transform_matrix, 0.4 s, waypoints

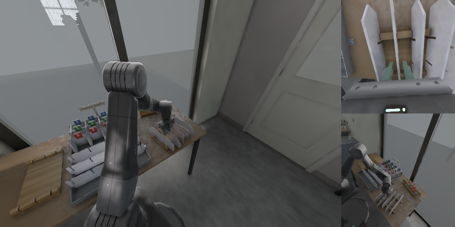R 280 -473 77, 0 0 -100, -5 -100 0, 25. Base. Head -49 38. Camera -112 -67 701, 52 -59 -62, -75 -66 0
matrix: 0.999 -0.053 0.003 0.280 -0.053 -0.999 -0.004 -0.473 0.003 0.004 -1.000 0.077; gripper: 0.025
base: 0.000 0.000 0.000
head: -0.849 0.670

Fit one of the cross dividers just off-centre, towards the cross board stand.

matrix: 0.999 -0.053 0.003 0.280 -0.053 -0.999 -0.005 -0.473 0.004 0.004 -1.000 0.077; gripper: 0.000
